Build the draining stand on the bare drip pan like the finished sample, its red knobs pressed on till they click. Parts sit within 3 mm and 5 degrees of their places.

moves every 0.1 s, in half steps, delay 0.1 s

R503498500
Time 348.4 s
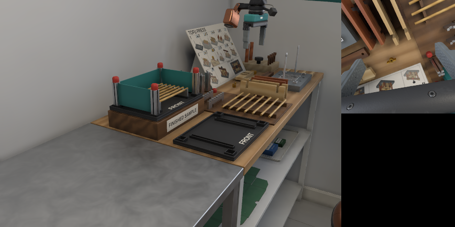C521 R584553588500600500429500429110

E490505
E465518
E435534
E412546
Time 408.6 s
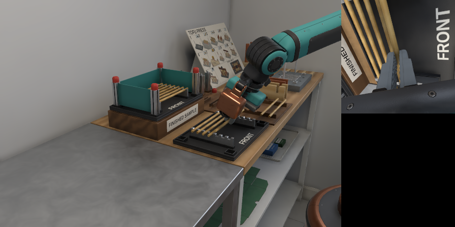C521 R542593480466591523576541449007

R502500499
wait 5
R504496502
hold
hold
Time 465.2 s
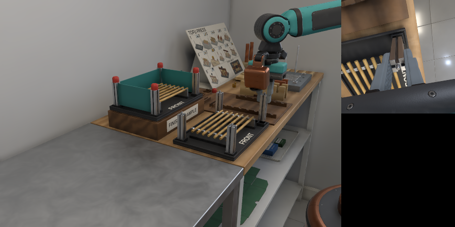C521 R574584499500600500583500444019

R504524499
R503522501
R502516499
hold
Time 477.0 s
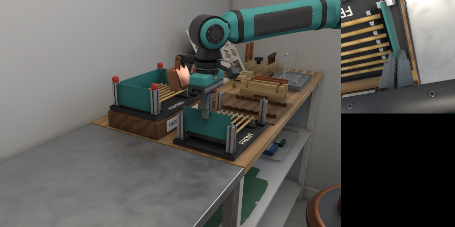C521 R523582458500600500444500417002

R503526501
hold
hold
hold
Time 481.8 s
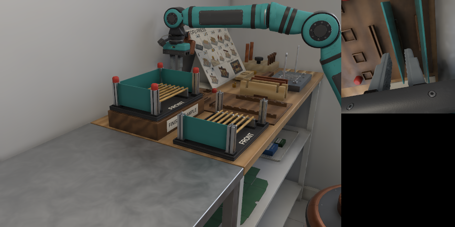C521 R503582593500600500416500554022

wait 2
R503508501
R502518499
R502532499
R502538499
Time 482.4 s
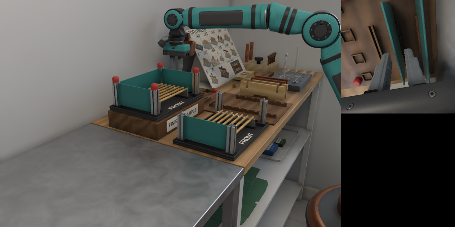C521 R503584593500600500416500554022

R503536501
R504530500
R503518501
hold
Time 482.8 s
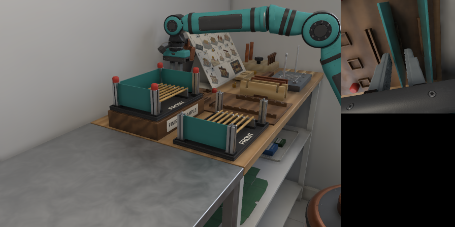C521 R503590593500600500416500554022

hold
hold
R504496500500500500478
hold
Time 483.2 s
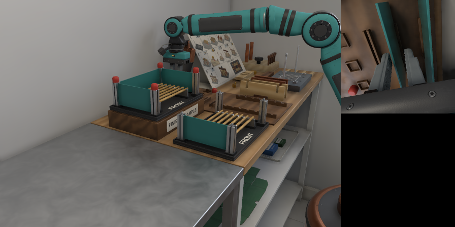C521 R503591593500600500416500554022

hold
hold
R502488499
R502474499
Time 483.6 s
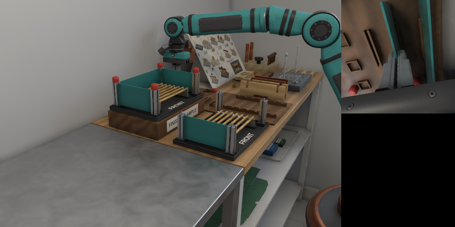C521 R503591593500600500416500554002

R502446499
R503416498
R510392489500494500500
R520382475500488500500
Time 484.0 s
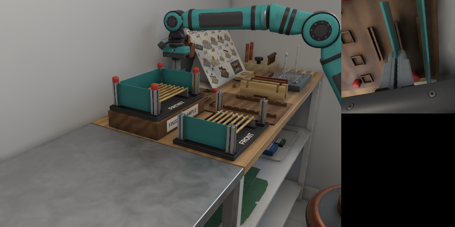C521 R503583593500600500416500554002

R533390455500476500500
R546410437500466500500
R554438421500458500500
R558462412500454500500
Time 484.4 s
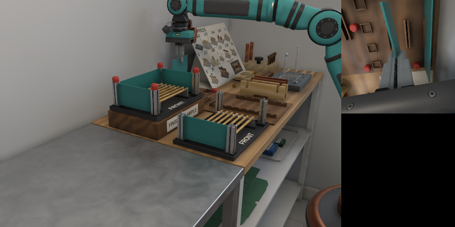C521 R508567586500600500410500543002

R562480407500452500500
R564490408498450501500
R564492406498450501500
R566494408498450500500
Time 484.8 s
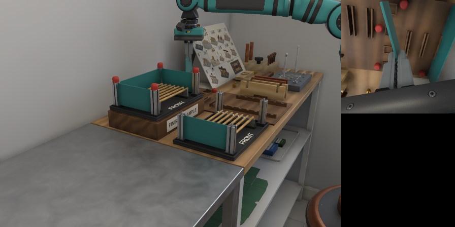C521 R517564572500600500402500518002

R565494405500450500500
R565496406500450500500
R565494405500450500500
R565494406500450500500
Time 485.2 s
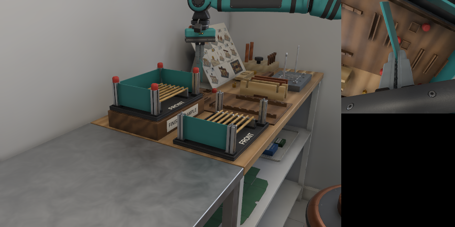C521 R527564557500600500400500491002

R564494405500448500500
R565494407500450500500
R564494407498450501500
R564494408497450501500
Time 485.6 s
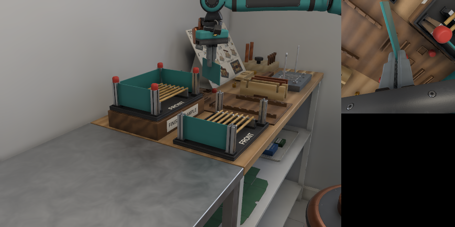C521 R536564543500600501407501464002

R563494407497450501500
R565496407500450500500
R565494406500450500500
R565494406500450500500
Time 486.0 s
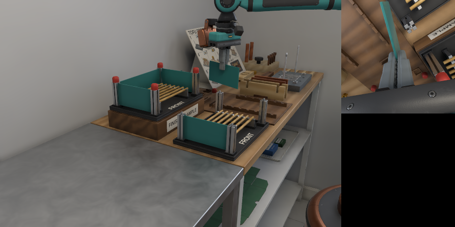C521 R546563528500600500420500440002

R561494411500452500500
R556496421499458499500
R542500437499466499500
R532508457497476500500
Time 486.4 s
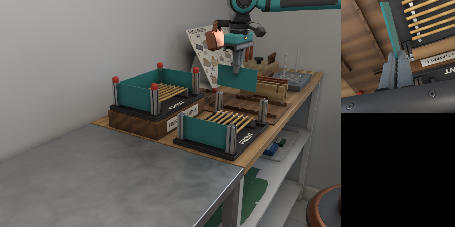C521 R555563515500600501437500422002

R519510475
R511508487
R507502495500498500500
hold
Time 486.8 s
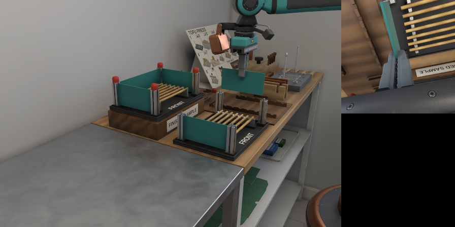C521 R557565510500600499444500417002

hold
R502504499
R502510499501500502500
R502518499
R502522499
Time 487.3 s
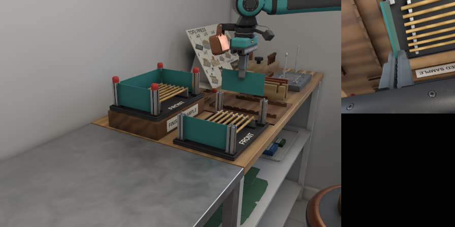C521 R557566510500600500444500417002

R504522499
R504522499
R503514501
hold
